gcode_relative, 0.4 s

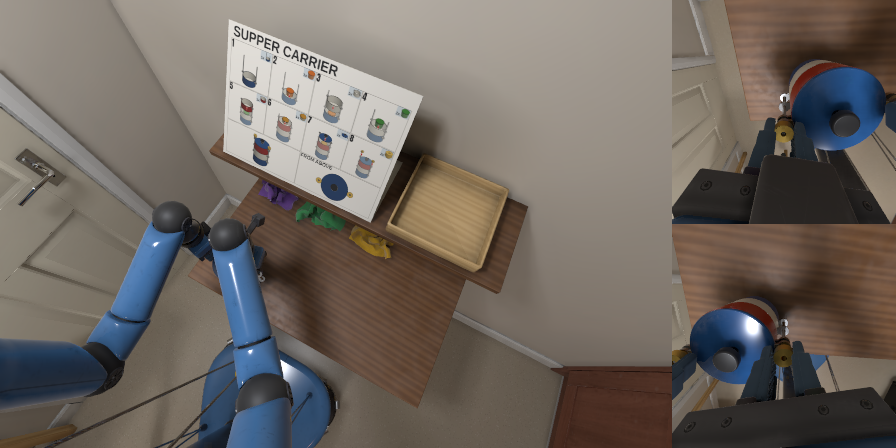R 410 115 185, 0 0 -100, 26 -97 0, 23. L 388 248 178, 0 0 -100, -26 -97 0, 22. Base. Camera 293 -184 1037, 36 17 -92, 47 -88 2

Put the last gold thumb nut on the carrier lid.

T1 G91 G1 X0.2 Y0.1 Z-4.6 A0.0 B0.0 C0.0 S16.5
T2 G91 G1 X0.0 Y0.0 Z0.0 A0.0 B0.0 C0.0 S15.7
